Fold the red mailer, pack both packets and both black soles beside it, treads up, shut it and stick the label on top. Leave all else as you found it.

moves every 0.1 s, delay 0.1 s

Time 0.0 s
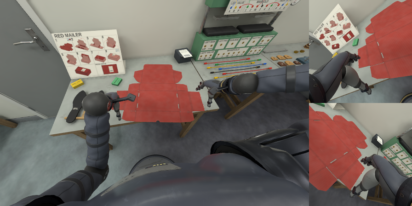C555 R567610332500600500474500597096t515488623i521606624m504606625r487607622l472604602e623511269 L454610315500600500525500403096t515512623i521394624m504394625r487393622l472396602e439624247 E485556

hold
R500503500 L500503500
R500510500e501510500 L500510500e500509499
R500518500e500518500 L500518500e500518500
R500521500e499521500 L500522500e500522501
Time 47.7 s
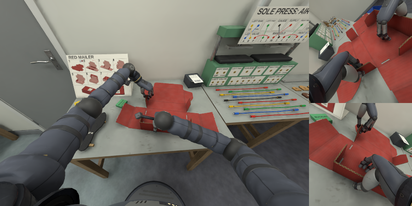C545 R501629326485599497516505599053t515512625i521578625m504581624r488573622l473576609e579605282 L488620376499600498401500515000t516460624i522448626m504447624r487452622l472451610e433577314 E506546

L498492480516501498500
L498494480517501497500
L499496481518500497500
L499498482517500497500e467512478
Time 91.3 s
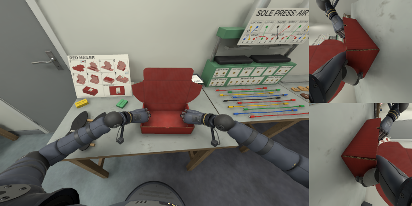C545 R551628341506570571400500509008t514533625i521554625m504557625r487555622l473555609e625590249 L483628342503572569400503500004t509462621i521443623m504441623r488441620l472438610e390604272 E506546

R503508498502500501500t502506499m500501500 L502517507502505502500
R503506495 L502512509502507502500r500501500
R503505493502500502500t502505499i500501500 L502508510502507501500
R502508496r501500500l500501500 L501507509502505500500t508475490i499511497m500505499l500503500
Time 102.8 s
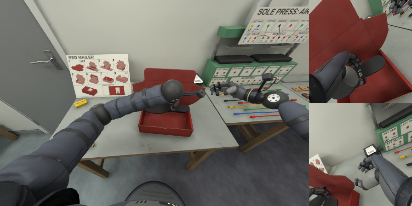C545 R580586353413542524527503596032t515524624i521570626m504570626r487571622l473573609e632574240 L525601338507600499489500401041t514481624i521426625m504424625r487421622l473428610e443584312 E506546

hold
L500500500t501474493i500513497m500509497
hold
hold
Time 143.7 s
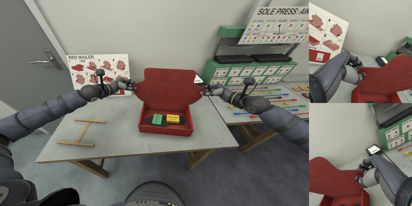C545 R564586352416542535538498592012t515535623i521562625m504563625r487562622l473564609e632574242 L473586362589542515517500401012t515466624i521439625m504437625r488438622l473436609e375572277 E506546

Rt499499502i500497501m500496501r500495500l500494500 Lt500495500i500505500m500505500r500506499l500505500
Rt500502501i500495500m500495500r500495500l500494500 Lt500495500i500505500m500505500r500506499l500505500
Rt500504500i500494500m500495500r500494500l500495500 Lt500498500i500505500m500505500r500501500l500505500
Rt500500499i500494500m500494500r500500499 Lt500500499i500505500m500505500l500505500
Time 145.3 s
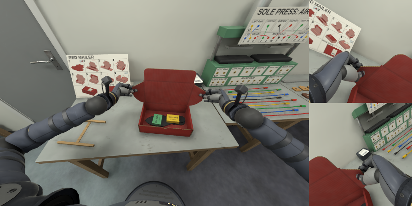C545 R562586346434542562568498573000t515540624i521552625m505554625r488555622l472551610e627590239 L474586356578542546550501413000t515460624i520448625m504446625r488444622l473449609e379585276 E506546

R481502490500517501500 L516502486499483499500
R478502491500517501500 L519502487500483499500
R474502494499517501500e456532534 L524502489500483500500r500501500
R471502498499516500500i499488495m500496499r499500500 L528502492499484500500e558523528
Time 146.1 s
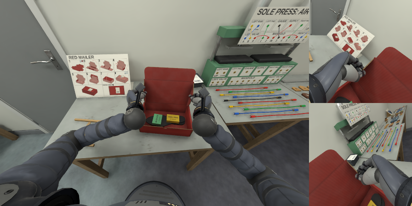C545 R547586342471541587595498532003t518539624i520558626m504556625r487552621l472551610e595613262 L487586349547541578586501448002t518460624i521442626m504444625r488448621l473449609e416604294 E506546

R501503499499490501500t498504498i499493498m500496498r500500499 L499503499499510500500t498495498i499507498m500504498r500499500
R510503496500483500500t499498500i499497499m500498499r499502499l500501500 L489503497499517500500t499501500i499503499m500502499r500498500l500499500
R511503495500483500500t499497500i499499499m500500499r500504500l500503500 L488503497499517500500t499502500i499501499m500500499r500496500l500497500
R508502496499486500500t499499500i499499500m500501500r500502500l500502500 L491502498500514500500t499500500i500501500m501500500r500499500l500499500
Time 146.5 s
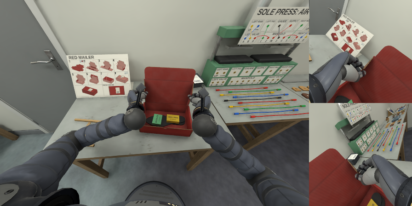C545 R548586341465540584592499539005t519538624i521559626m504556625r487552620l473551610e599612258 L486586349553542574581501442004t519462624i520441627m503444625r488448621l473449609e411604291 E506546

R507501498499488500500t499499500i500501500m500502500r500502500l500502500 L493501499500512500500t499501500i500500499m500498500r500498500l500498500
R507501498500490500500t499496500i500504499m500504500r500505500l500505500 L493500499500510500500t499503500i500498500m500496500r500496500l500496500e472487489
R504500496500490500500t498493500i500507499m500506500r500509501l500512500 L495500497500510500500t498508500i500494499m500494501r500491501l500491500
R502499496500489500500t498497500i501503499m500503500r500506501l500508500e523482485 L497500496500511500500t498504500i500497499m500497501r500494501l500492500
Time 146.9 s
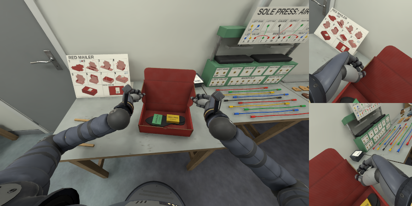C545 R551587339451541577584499554009t518535624i520561626m504558625r487556620l473555609e611607249 L483586347565542564570501429008t518464624i520439626m504442624r488444621l473446609e398599285 E506546

R502499496500489500500t498494500i501505499m500506500r500508501l500509500 L497500496500512500500t498507500i501494499m500494501r500492501l499490500
R503500496500489499500l500506500 L497499497500512500500t499503500i501497499m500496500r500496500l499493500
R506499497500488499500t499493500i500506499m500506500r500507500l500508500 L493498499500512500500t499507500i501494499m500493500r500493500l500492500
R511497500500487500500 L489497502500512500500t499503500i500497499m500496500r500496500l500495500
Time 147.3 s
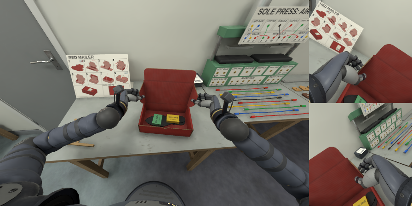C545 R551587337439541568574499567024t516528624i521569625m504565625r487566622l473567610e620599242 L482586345574542552557501418023t516471625i521431625m504435625r488435622l472434609e388594280 E506546

R517494502500486500500t500495500i500505499m500505500r500505500l500506500 L484495505500513500500t499506500i500494499m500494500r500494500l500493500
R521494504500485500500t500496500i500503500m500505500r500505500 L481494508500514501500t500504500i500498500
R522495507500484500500t500495500i500502501m500505500r500505500l500505500 L480494512500516501500t500506500i500498501m500495500r500495500l500494500
R522495511500484500500t500495500i500501501m500505500r500505500l500504500 L480496515499517500500m500496500r500496500
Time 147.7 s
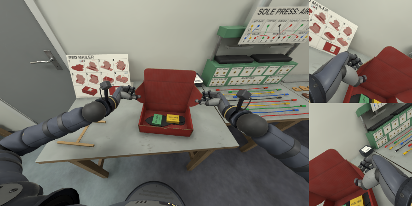C545 R557585338427542554559499581035t515523624i521575624m504571625r487572621l473574610e630584234 L476585347583542537540501408034t515477624i521426624m504429625r488428622l473426609e376582272 E506546

R519496512500486500500t500495500i500502501m500504500r500504500l500504500e512462498 L483497516500514499500t500505500i500498501m500495500r500495500l500496500
R516498512500489499500t500497500e507472503 L487498514500511500500i500498500e493476499
R514500511500490499500i500501500 L490500512500511500500e496477503
R512500511500490500500t500498500i500502500m500502500r500502500l500502500 L491500514500511500500t500503500i500497500m501498500r500498500l500497500e498482505
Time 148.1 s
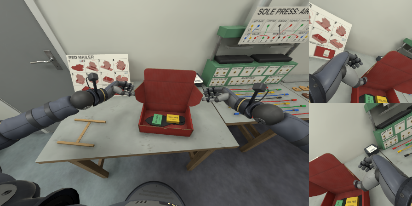C545 R565583341418542538541498591045t515517624i521577626m504577625r487577621l473579610e636569232 L470583352589542518520500402043t515482624i521424626m503423625r488423622l473421609e370569269 E506546

R509500514500490500500t500498500 L493500516500510500500
R506500517500489500500e494515517 L496500518500510501500m500499500
R505500517500489500500e491521520 L498500519500510501500e508506515
R503499511500492500500 L499499513500508500500
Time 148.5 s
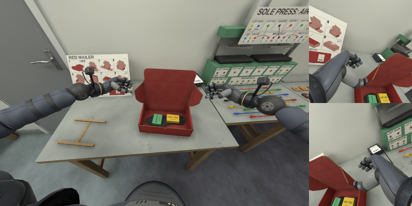C545 R569583347413542525527498596048t515515624i521578626m504579625r487579621l473581610e635569238 L467583358590543504504500400048t515485624i521421626m504421626r488421622l473419609e370564273 E506546

R501499504
L500499499
hold
hold
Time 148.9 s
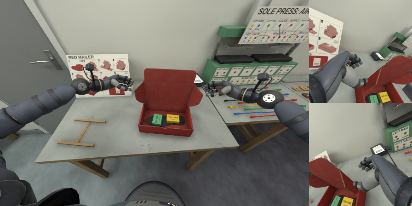C545 R570583350411542519520498598049t515515624i521579626m504579625r487579621l473581610e633573241 L467583361590543498497500400048t515485624i521421626m504422626r488421622l473418609e372566276 E506546

hold
hold
R500499498
R500498496 L500500500
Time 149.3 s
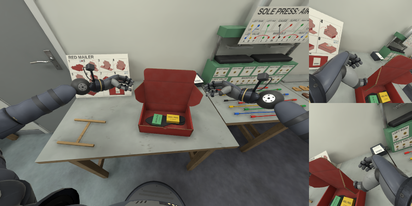C545 R570583350411542519520498598049t515515624i521579626m504579625r487579621l473581610e633573241 L467583361590543498497500400048t515485624i521421626m504422626r488421622l473418609e372566275 E506546

hold
R500499499
hold
hold
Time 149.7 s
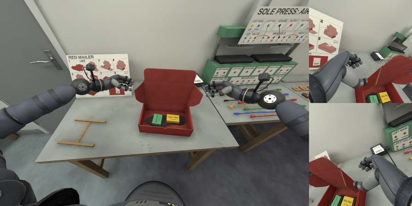C545 R570583349411542519520498598049t515515624i521579626m504579625r487579621l473581610e633572240 L467583362590543498497500400048t515485624i521421626m504422626r488421622l473418609e372566276 E506546

R488500503501497500500 L509500502501502500500
R476500506501494500500 L518500505501505500500
R471501506501494500500 L522500508501506500500
R472500503501495500500i500499500m500499500 L521500506501505500500
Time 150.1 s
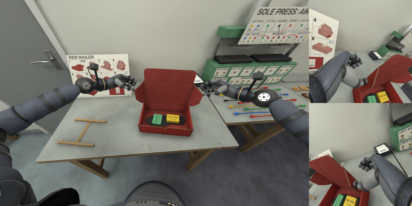C545 R563582350410542514515497599049t515515624i521579626m504579625r487579621l473581610e632575244 L472583363590543494493501400048t515485624i521421626m504422626r488421622l473418609e375568279 E506546

R471500498 L522500494501503500500
R472499495t500503500i500497500m500497500r500497500l500498500 L523499484t500498500i500501500m500501500r500501500l500502500
R476499496t501507499m500499500 L526499484t501494500i500503500m500502500
R481499500t502514498i500493499m500497500r500495500l500495500 L527500490t502489498i500506499m500503499r500504500l500504500
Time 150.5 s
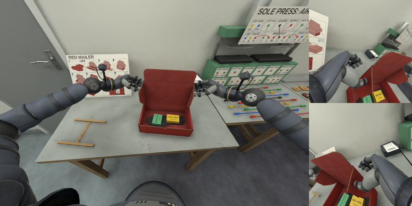C545 R552583350410542512511497599045t513517624i521577626m504577625r487577621l473580610e629577249 L481583360590543491489502401047t513483624i521422626m504422625r488422622l473419609e378570283 E506546

R487500502500500500500t504521496i500489498m500495499 L522500495t503481496i499510498m500506498
R491501502t503520496i500488498m500493499r500496500l500495500 L514500498t503482496i499510498m500507499r500505500l500505500
R492500501t502513497r500495500l500495500 L509500500t503483496i500509498m500507499r500506500l500506500e505500506
R491500501t501511497i499488497m500494499r500493500l500494500 L508500501t502494499i500504500m500502500e504498506
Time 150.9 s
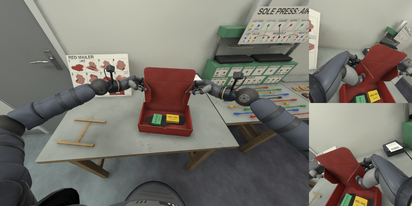C545 R547583350410542512511497599020t515535621i521569624m504571624r487572621l473574610e628578252 L489583358590543491489502401022t514467621i520431624m504429624r488426622l473424609e381570287 E506546

R492500501t501510497i499487497m500495499r500494500l500494500 L507499501t502494499i500507500m500504500r500506500l500506500
R494500501t501512496m500495499r500495500 L507499501t502495499i500507499m500504500r500505500l500505500
R494500501t502513496i500489498m500496500l500496500 L506499501t502493499i500507499m500505500r500505500l500505500
R495500501t502514495i500490498m500496500r500497500l500497500 L506499501t502491498i500506499m500505500r500504500l500504500
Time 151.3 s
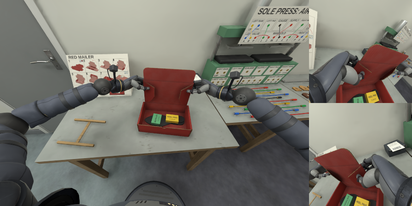C545 R544582351410542512511497599009t515539621i520562623m504565623r487565621l473568610e627578254 L492583358590543491489502401011t515462621i521437624m504434624r488434622l473432609e382569289 E506546

R495499502t502512496i500490498m500496500r500497500l500497500 L505499501t502491497i500506498m500504499r500504500l500504500
R495499502t502511496i500489497m500496499r500496500l500496500 L505499501t502490497i500508498m500505499r500504500l500504500
R495499501t502511496m500496500 L505500501t502491497i500508498l500503500
R494500501t503513495i500488496m500496499r500497500l500497499e499498504 L506500501t503490497i500509498
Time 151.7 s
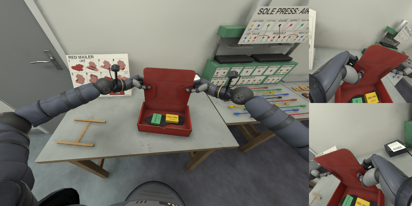C545 R543582352410542512512497599002t514543620i520560624m504561623r487561622l473563610e626579255 L493583359590543491489502401003t514458620i521440623m504439623r488439622l473437609e383570290 E506546

R494500501i500488496 L506500500t503488495i500510497m501504499r500502500l500502500
R493500501m500496499r500498500l500498500 L507500500t503486495i499511497m501505499r500503500
R494500500t503512495r500498500 L506500499i499512496r500504498l500502500
R495500498t502509497i500491497m500498499 L505500498t503489496i500509497m500504499r500503499
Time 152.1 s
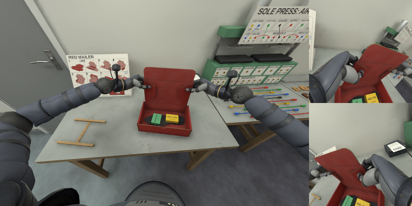C545 R543582353410543512512497599002t514543620i521559624m504559624r487559622l473560609e626578256 L494583360590543492490502401002t514457620i520440624m504440624r488440622l473439609e384570291 E506546

R495500497t501503499i500497499m500499499r500500499l500500499 L504500497t501496498i501503499m500501499r500501500l500499500
R496500497t500499500i500501500m500501500r500501500l500501499 L503500496t500499500i501500500m500500499r500499500l500499500
R497500497t500498500i500502500m500502500r500502500l500503500 L502500497t500501500i500498500m500498500r500498500l500498500
R499500497t500501500i500500499m500501500r500501500l500502500 L500501498t501499500i500500499m500500499r500499500l500499500
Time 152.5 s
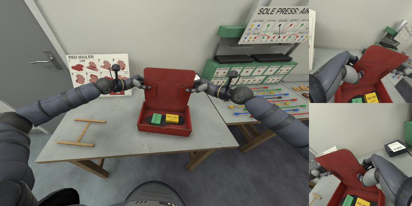C545 R543582352410542512511497599005t513541621i521561624m504560623r487560622l473560608e627578256 L494583359590543491489502401005t513459621i521439624m504439624r487439622l473438609e384570290 E506546

R502501498t501500500i500501500m500501500r500502500l500502500 L498501498t501500500i500499500m500499500r500499500l500498500
R504501498t501498500i500503500m500504500r500504500l500504500 L496500498t501503500i500497500m500497500r500496500l500496500
R506500498t501488502i500508501m500508501r500510500l500510500 L494500499t501512502i500492501m500492501r501495499l500491500
R506500497t501487502i500508501m500507501r500507500l500507500 L493500499t501513502m500494501r501494499
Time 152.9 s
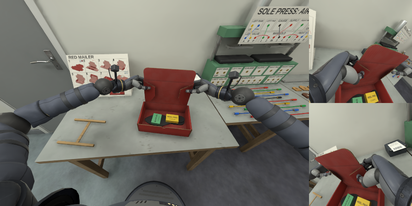C545 R544582351410542511511497599013t514537622i521565624m504564624r487564622l473565609e627578255 L493583358590543491489502401012t514462621i521435624m504435624r487435622l473435610e383570290 E506546

R506500497t501482502i500511501m500507501r501508500l500508500 L494500499t501518502i499490501m500492501r500489499l500492500
R505500498t501485502i500505501m500503501r501504500 L494500499t501516501i500495500m500496500
R507499498t501485500i500503500m500505500r500505500l499506500 L493500499t501516501i500496500m500495500l499494500
R509500498t501488500i500501500m500504500r500504500l499505500 L491500500t501513500i500498500m500496500l499495500
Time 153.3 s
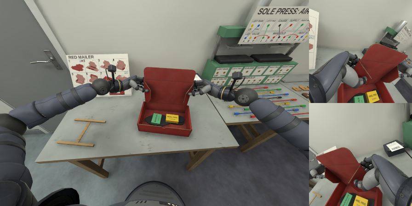C545 R546582350410542512511497599041t515517624i521575625m504572625r488573622l473574609e628577253 L490583358590543491489502401041t515482624i521426625m504427625r488424621l473425610e381569288 E506546

R511500498t501493499i500503500m500505500r500505500l500505500 L489500500t501510500i500497500m500496500r500498501l500495500
R514500498t500502500 L485500501t501504500
R528500497t499506500 L472500503t500495500
R539500496t499506501 L461500504t499491500
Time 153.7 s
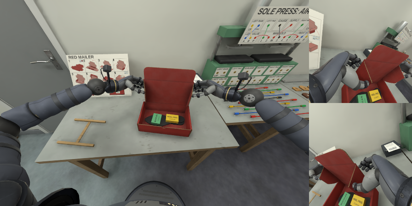C545 R552582349410542512511496599052t516511624i521577625m504577625r488578622l473580609e629576250 L484583358590543491489502401055t516493624i521423625m504423625r488422622l473420610e379568285 E506546

R529499496 L471499502
Rt500502500
hold
hold
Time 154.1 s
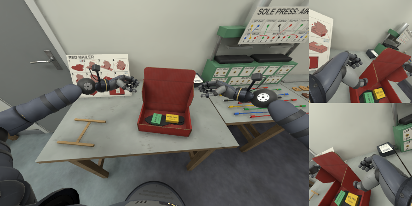C545 R562582348410542512511496599047t515516624i521578625m504577625r488578622l473580609e632575244 L474583359590543491489503401047t515485624i521423625m504422625r488422622l473420610e375568279 E506546

hold
hold
L500499499
R500499500
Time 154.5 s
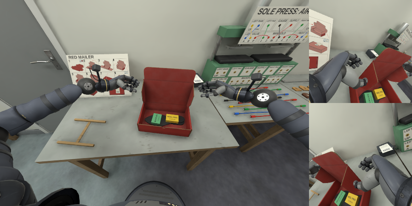C545 R562582348410542512511497599047t515516624i521578625m504577625r488578622l473580609e632575244 L475583359590543491489502401047t515485624i521423625m504422625r488422622l473420610e375568280 E506546

hold
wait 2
R503474505500501486500t500502500i500499500r500498500l500498500e500487512 L492481511502500509500
R503449510500503473500t500508499i500495499m500498499r500496500l500496500e498475527 L487461523504500520500r500501500l500501500
R492440512501504467500t500502500i500499500m500499500 L496452527505499525500t500495500i500502500m500501500
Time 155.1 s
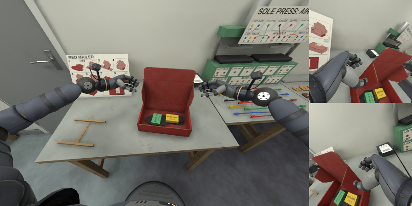C545 R562579348413549511511496599046t515516624i521577625m504577625r488578622l473579609e631573246 L473580360588547491489503401047t515485624i521423625m504422625r488422622l473420610e375566280 E506546

R477448510500504467500t501509499i500495500m500497500r500495500l500496500 L511454525504498526500t500500501i500499500m500499500
R465460508501505469500t500501501i500498501 L526455522504498526500t500496500i500502500m500501500e536463544
R459475506501504472500t500503500i500495500m500496500r500495500l500495500 L537459519505498525500t501500500i500500501m500499500e545459543
R458490504501503476500t500501501i500496500m500496501 L547467514505499526500t501500500i500501500m500501500e553458540
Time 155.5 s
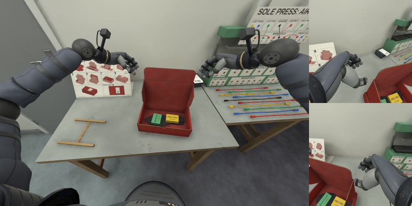C545 R555558353446582516514490598035t515524624i521573625m504575625r488572622l473574609e625560267 L476562371565576497489505401045t515483624i521423625m504422625r488422622l473421610e386553296 E506546

R461500503501503479500t500504500i500494500m500496500r500495500l500495500 L553476510505499527500t500501500m500499500r500501500l500501500
R465506503501502483500m500495500 L558489505505499526500m500501500
R470507503501501487500t500505500i500494500m500495500r500495500l500495500 L560501501505499525500m500499500
R477509502502501492500i500496500m500495500 L561508498505499525500m500502500e573473516
